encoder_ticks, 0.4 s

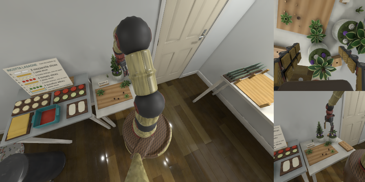R joints 36 4 31 98 -1 39 -106, 474 -330 274, 11 -10 -99, 94 -32 14, 98. Torso joints 243. Base. Camera 12 131 959, 27 -43 -86, -84 -54 0
2461,2090,2399,3163,2034,2488,840,98,243,0,0,2048

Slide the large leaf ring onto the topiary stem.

2457,2087,2423,3184,2063,2429,628,98,243,0,0,2048
